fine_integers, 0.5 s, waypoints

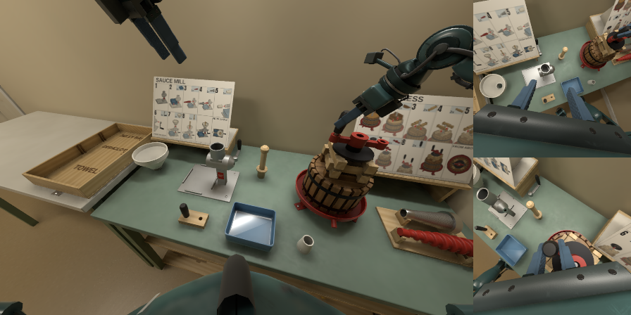R 528 -306 354, 40 29 -87, 58 -82 0, 24. L 501 137 523, 35 -35 -87, -71 -70 -1, 60. Base. Head 0 40. Camera 114 0 564, 77 0 -64, 0 -100 0
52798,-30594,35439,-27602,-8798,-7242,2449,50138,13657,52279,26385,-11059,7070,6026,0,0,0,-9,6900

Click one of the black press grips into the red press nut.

52795,-30573,32802,-27643,-8805,-7064,10,50228,13618,52225,26392,-11056,7054,6026,4,4,2,-37,6900
